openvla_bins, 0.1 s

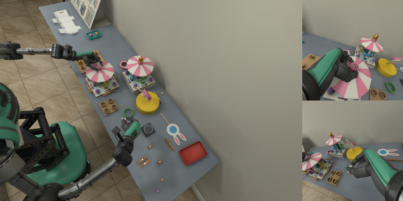R -127 96 811, -52 -31 80, 83 -42 38, 0, tips 16 39 124, 17 55 125, 6 45 62, -10 42 56, -22 42 51. L -312 -201 977, 60 67 43, -48 73 -48, 17, tips 15 -24 124, 15 -69 125, 7 -45 63, -10 -42 56, -22 -42 51. Base. Camera 950, 13 -49 -86

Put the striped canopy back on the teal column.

128 128 128 128 128 128 0 128 128 128 128 128 128 128 128 128 128 128 128 128 128 128 128 128 128 128 128 128 70 129 132 128 128 122 128 128 129 131 128 128 130 129 130 130 128 128 128
